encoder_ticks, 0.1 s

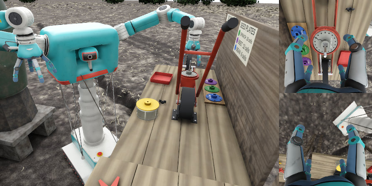R joints 91 99 -59 129 119 -98 -35, 318 -347 1017, 1 0 -100, 0 100 0, 126, tips 0 -73 123, 72 0 123, 0 72 123, -72 0 123. L joints 111 78 -109 79 -64 82 -85, 516 455 958, 0 -1 -100, -18 -98 1, 116, tips 0 65 124, 65 0 124, 0 -64 123, -65 0 124. Torso joints 341. Base. Camera 1101 -482 1302, -66 59 -47, 66 75 1
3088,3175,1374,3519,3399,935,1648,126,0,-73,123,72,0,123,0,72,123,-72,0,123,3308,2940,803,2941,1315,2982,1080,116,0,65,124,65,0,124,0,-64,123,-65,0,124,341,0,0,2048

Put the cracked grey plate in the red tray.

3088,3175,1374,3519,3399,935,1648,126,0,-73,123,72,0,123,0,72,123,-72,0,123,3285,2938,803,2952,1309,2954,1085,99,0,57,124,55,0,123,0,-53,123,-55,0,123,341,0,0,2048
